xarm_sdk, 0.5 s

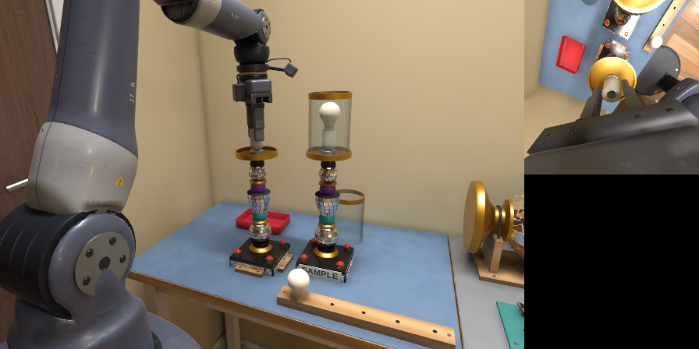R 530 14 328, 1 -1 -100, -69 -72 0, 38. Base. Camera -122 -348 458, 84 45 -29, 46 -89 -4
arm.set_servo_cartesian([529.8, 14.3, 327.8, -179.9, -0.6, -43.6])
arm.set_gripper_position(292)
base.move(0.0, 0.0, 0.0)

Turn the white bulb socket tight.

arm.set_servo_cartesian([529.7, 13.7, 327.5, -180.0, -0.6, -13.1])
arm.set_gripper_position(0)
base.move(-0.2, 0.1, 0.0)
